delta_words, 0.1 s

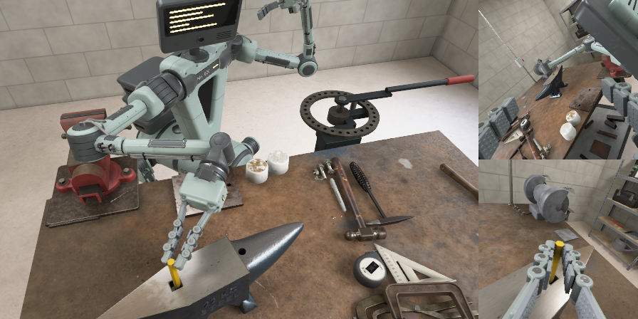R -118 557 325, -33 27 -91, -94 -1 34, 13. L 116 407 1097, -47 7 -88, -82 34 46, 116. Camera 782, 0 69 72, 100 0 0

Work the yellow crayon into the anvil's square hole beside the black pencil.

R down 4 away 1 tipaway 0 close 13 L right 0
